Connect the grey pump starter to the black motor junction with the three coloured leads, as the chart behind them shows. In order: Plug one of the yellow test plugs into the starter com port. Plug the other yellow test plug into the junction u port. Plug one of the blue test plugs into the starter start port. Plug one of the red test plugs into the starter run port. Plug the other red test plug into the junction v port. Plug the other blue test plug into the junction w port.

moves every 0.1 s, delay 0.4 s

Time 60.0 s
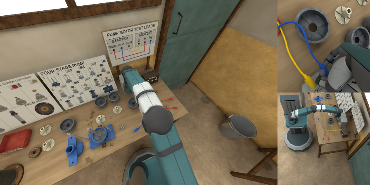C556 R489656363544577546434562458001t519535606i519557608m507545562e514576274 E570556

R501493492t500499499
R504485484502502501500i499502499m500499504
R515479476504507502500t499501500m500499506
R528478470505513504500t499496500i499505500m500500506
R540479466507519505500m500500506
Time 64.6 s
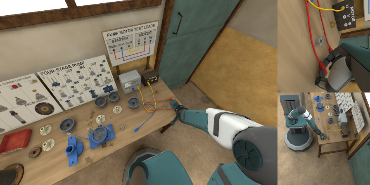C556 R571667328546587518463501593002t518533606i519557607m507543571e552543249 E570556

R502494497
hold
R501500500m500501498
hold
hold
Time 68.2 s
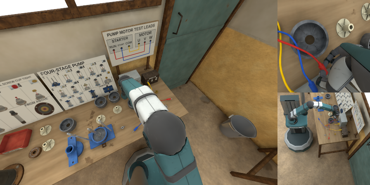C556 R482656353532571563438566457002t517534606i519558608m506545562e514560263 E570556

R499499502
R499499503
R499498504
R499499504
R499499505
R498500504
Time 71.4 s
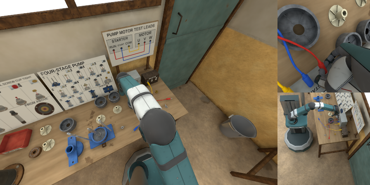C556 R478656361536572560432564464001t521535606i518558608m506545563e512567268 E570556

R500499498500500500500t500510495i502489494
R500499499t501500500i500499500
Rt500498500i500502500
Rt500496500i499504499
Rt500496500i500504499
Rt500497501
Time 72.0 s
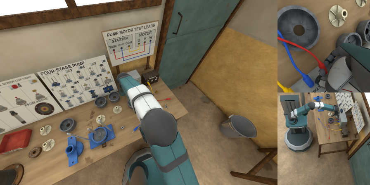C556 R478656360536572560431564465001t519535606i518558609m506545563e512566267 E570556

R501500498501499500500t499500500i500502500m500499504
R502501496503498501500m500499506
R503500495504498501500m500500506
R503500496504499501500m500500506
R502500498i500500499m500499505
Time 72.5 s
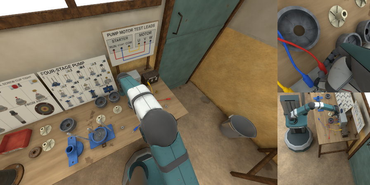C556 R478656360536572560431564465009t519530607i518562608m506545563e512566267 E570556

Rm500499504
hold
Rt499505500i500495500
Rm500500501
Rt500504500
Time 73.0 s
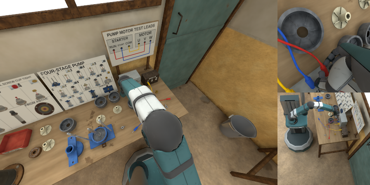C556 R479656358533569565431564467008t518531606i518563608m506544572e514562265 E570556

Rt500498500i500499500
Rt501504497i501494497m500500499
Rt501510494i502489494m500500497
Rt502515491i503486491
Rt502514493m500500497
R500500499t502515492i503485491m500500497
Rm500500497
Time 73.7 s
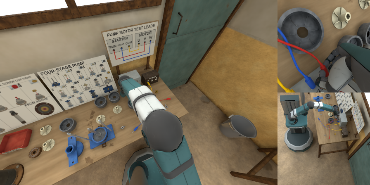C556 R479656358533569564431564467002t518534606i518559608m507543573e514562265 E570556

Rm500500497
Rm500500497
R500500500t502518490i503482489m500500497
R499500502t502518489i503482488m500500497
R498499504t502519488i503481487
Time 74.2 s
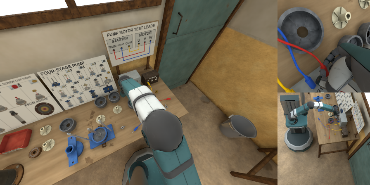C556 R479656358533569564431564467000t518535605i519558608m507543569e514562265 E570556

R498499505i504481487m500501498
R497499506t502519489
R497499507
R497498507
R497498506
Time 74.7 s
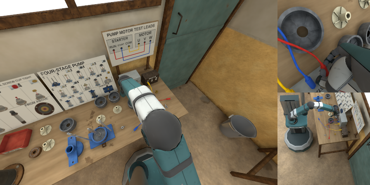C556 R479657359533569564431564467000t519536605i519558607m507543564e513563265 E570556

hold
hold
R500498501501500500500
R502498496
R502499496
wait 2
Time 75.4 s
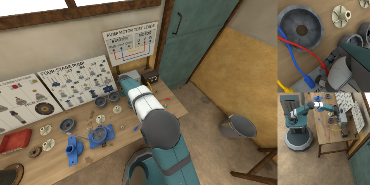C556 R478657360533569564431564466000t519536605i518558607m507544563e513564266 E570556

R500499498t501510495i502489494
R500499499t501500500i500499500
Rt500498500i500502500
Rt500496500i499504500
Rt500496500i500503499
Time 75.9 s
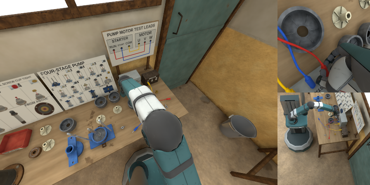C556 R479656359533569565431564467000t517536605i518558608m507544563e514562265 E570556

R501499498
R501493491500499500500t500499500i500502500m500499503
R504485483498498499500m500500506
R515477476496498497500m500499507
R529474472493498495500t500496501i499504500m500500506
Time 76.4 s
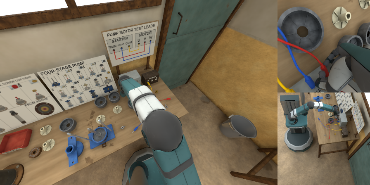C556 R479656359533569565431564467007t517531606i518562608m507544563e514562265 E570556

R545475472488499493500m500500505
R556479475484499491500
R563488481480499491500t500499500
R566494487478499492500
R566498493477500493500
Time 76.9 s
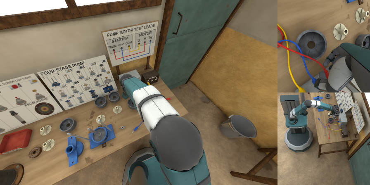C556 R488647348535571561436565460011t517529606i517565608m507543571e518553258 E570556

R562499497477500495500
R553500504478500497500
R542501511480500499500
R529502515485500500500
R519502514489500500500
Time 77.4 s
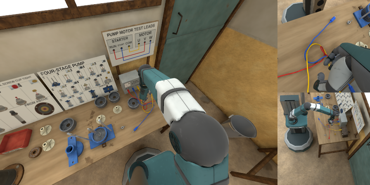C556 R520643339544583534445555437014t517527607i517567608m507544574e528551260 E570556

R508501508494500500500
hold
R498500500
hold
hold
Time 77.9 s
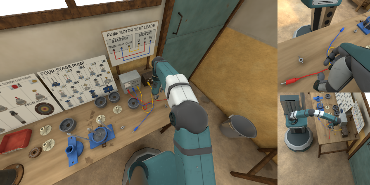C556 R538643344545589511447536424014t517527607i517567608m507544574e536568275 E570556

B506500499
B516500497
B529500496
B540500494
B550500493
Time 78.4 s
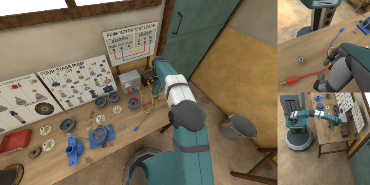C556 R538643344545589510447536423014t517527607i517567608m507544574e536570276 E570556

B557500492
B564499492
B568499490
B569499491
B568500492
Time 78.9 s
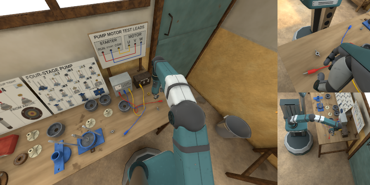C556 R538643344545589510447536424014t517527607i517567608m507544574e533570275 E570556

B565500493
B559500492
B552500492
B542500494
B532500495
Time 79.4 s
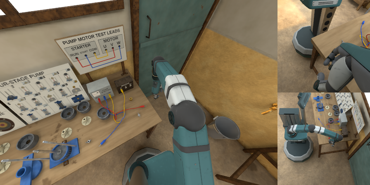C556 R538643344545589510447536423014t517527607i517567608m507544574e532570275 E570556

B520500497
hold
B502500507
B501500519
B502500533
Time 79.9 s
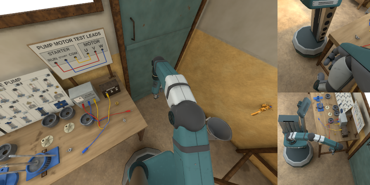C556 R538643344545589510447536423014t517527607i517567608m507544574e534570276 E570556

R499500500 B504500544
B505500555
B506500564
R499500500 B507500570
B507500576
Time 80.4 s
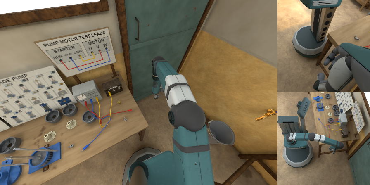C556 R538643344545589510447536423014t517527607i517567608m507544574e537570276 E570556

B507500580
R499499499 B508500582
B508500580
B508500578
R500500500 B507500573
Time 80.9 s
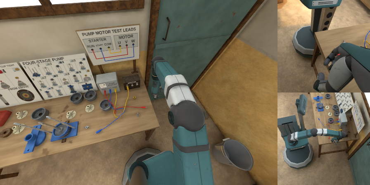C556 R537644344545589510447536423014t517527607i517567608m507544574e537570276 E570556

B506500567
R501500500 B505500558
B505500548
B504500536
R502500500 B503500524
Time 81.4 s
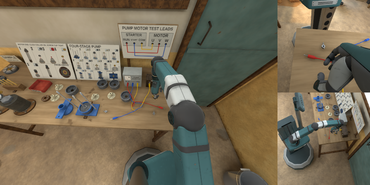C556 R537643344545589510447536423014t517527607i517567608m507544574e537570276 E570556

B501500511
R503500499
hold
R501499500
hold
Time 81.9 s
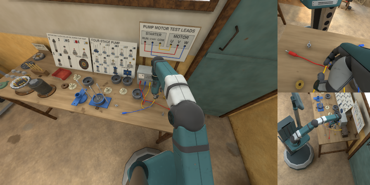C556 R537643344545589510447536423014t517527607i517567608m507544574e536570276 E570556

hold
hold
R505499494496499500500
R511498488491499501500
R519499481485498502500
R523501476481498503500
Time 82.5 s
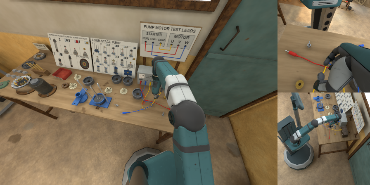C556 R538643344545589510447536423014t517527607i517567608m507544574e536570276 E570556

R522512475481499503500
R519522478484500503500
R513528485488500502500
R508528490492500502500
R504523494496500501500
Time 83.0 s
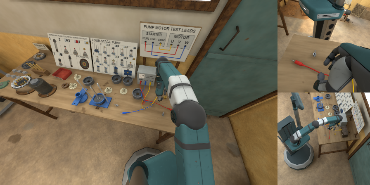C556 R545643337542590495448519417014t517527607i517567608m507544574e539573278 E570556

R503516496498500501500
R501508498499500500500
hold
R500500500
hold
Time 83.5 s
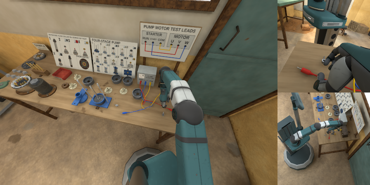C556 R551656328539589477448501415014t517527607i517567608m507544574e543581282 E570556

hold
R504502497500501500500
R509505493500502500500
R515509489500503500500
R517511488500504500500
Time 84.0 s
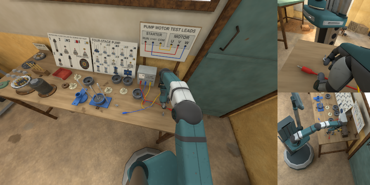C556 R552658328539589476448500415014t517527607i517567608m507544574e543582283 E570556

R515514488500504500500
R512516491500503500500
R507515494
R504512496500501500500t500505500i501495500
R502507498
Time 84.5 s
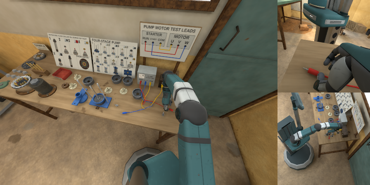C556 R557661324538589475444500417014t517527607i517567608m507544574e546580282 E570556

R501503500i501495500
R500501500t500502500i500495500
Ri500495500
Ri501495500
Rt500497500i501495500
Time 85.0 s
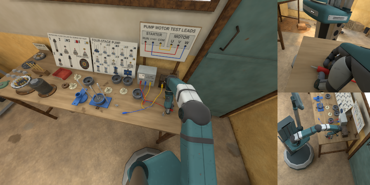C556 R561668321537589473442500419009t517530607i518564608m507544574e549581282 E570556

Rt500502499i500497499
Rt501509496i501493495m500500498
Rt501516493i502489492m500500497
R500499500m500500497
R500494500t501509496i501493496m500500497
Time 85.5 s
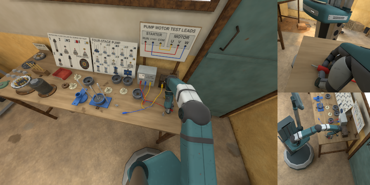C556 R561668321537589473442500419004t518531607i519557608m507544574e549581282 E570556

R500488500t501505497i501495497m500500497
R500485500t501505497m500500497
R500485500i501495497m500500497
R500491500m500500497
hold
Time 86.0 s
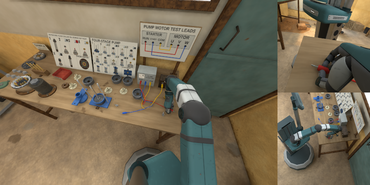C556 R561667321537589473442500419001t518534606i519556607m507544570e549580282 E570556

Rm500500497
hold
R500498500500501499500
R499489502503505495500m500501499
R498479505507510490500
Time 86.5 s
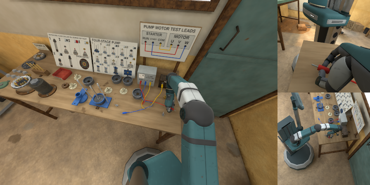C556 R560662321537589474442500419001t518534606i519557607m507544566e549577281 E570556

R496470508510517484500
R496466510512523480500
R496467513514530477500t500505497i501493497
R496472515514535476500t501507496i502492496
R496478515513539477500t501509495i502490495
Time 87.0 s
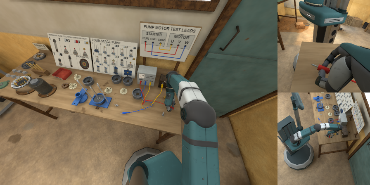C556 R560658322542587475436508423002t518534606i519557607m507545563e548574279 E570556

R497482515512541479500t501510494i502489494
R498485515512542482500t501512493i502488493
R500488515512542484500t501513492i502487492
R500490514511543486500
R501491513511544487500t502515492i503485492
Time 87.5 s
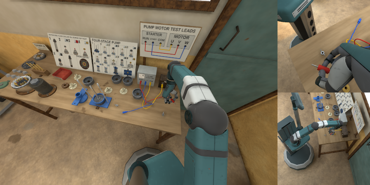C556 R558642329558573465419551472002t518534606i519557607m507545563e547565273 E570556

R502492511510545489500
R502493510510545491500
R502494510509545492500
R502495509509546494500
R503497508509546495500
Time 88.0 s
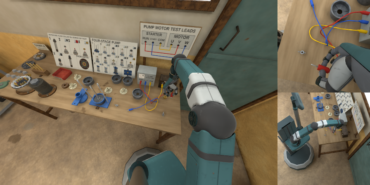C556 R557636336541568439443571541001t517534606i521557607m507545563e548562271 E570556

R503498506509546496500
R503499505509546498500
R503500504508546499500
R502500504508547500500
R502502504509546502500
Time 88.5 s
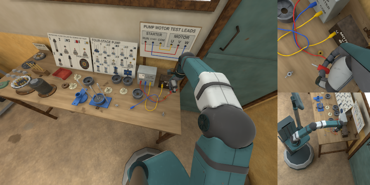C556 R556633341496576435504565576001t518534606i519556608m507545563e550556266 E570556

R501503504509546503500
R501505505509546504500
R501508507510546506500
R500511508510545507500
R500516510510543508500
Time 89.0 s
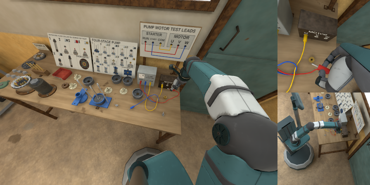C556 R556634345454583469563555555001t518534606i519556608m507545563e551549258 E570556

R500521513510540509500
R499528517508532508500
R499532519506523507500
R499531519504514504500
R500526516503507502500
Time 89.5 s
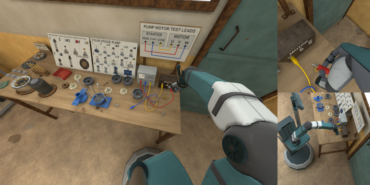C556 R555639351443578527581558503001t518534606i519556608m507545563e550545252 E570556

R501519513
R502513510t501514492i503487492
R502507505t501510495i502490495m500501499
Rt500507497i501493497
R500500499500501500500
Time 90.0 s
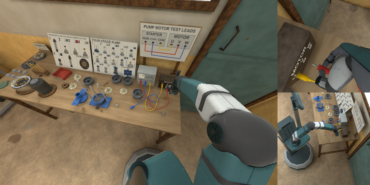C556 R555653361451568554571567480001t518534606i519556608m507545563e549551261 E570556

hold
R500500500500500500500t501507496
hold
R501500502
R502500503
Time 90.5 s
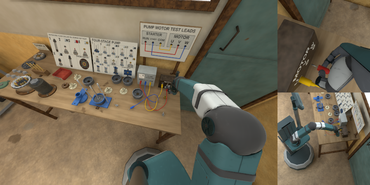C556 R555657364451568555571568480002t518534607i518557608m507546562e550554264 E570556

R502500504
R502499504
R502499505
R502500505
R501500505
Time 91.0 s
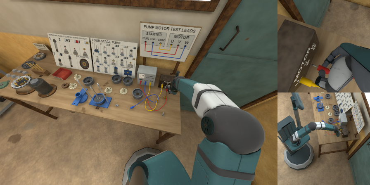C556 R555657364451568555571568480002t518534606i518557608m507546562e550555264 E570556

R501499506
R501499505
R501500502
R501500501500500500500t501509496i502491495m500499501
Rt501510495i502489494
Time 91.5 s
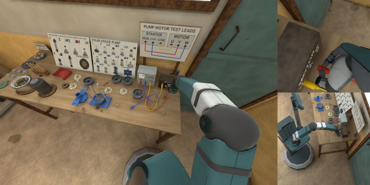C556 R556657367451568555571567480002t518534606i518557608m507546562e550556266 E570556

Rt501512494i502488493
Rt502515492i503485491
R500499503t503520488i503481487
R500498506t503520487i500480485
R501499507500500500500t504521487i503479485
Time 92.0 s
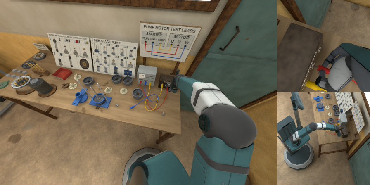C556 R557657368451568555571567480002t518534606i518557608m507545563e550557267 E570556

R502499509
R502499508i504480486
R502499508
R502499509
R501499509
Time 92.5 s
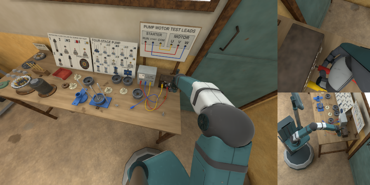C556 R557657369451568555571567479001t517534606i519556608m507545563e551558268 E570556

hold
hold
R500499500
R499500497
R499500496
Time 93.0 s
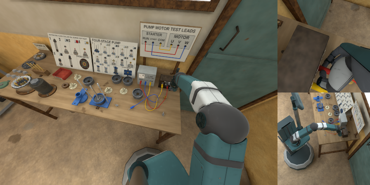C556 R557657372451568555571567479001t515535606i518557608m507545563e551560269 E570556

Rt504520488i504481487
hold
Rt504521486i504480486
Rt503517490i503484490
R500499499t501506497i501494497
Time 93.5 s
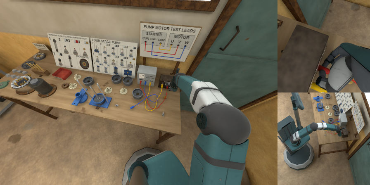C556 R557657371451568555571567480001t517534607i519556608m507545563e551559268 E570556

Rt500499500i500501500
Rt500496501i500503500
R500500500t500495501i500504500
Rt500494500i499507499m500499505
R500499499t500498499m500498507
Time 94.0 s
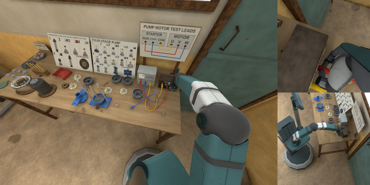C556 R557656371451568555571567479002t518534607i519557609m507545563e551559268 E570556

R501494491500499500500t500501499i499503499m500498507
R501488482500497499500m500500506
R494483469501492497500t500502500i500499500m499501504
R486481460502486495500t499497500i499503500m499501503
R476481453502480494500
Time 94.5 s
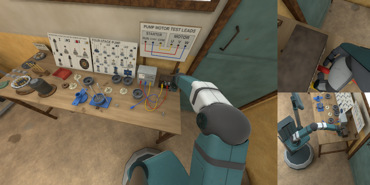C556 R557656370451568555571567479011t518528607i518565608m507543568e551559268 E570556

R469482450502475492500m500500501
R463484452502469490500t500499500i500501500
R459487456503464488500
R457492465504460486500
R456496473505458485500
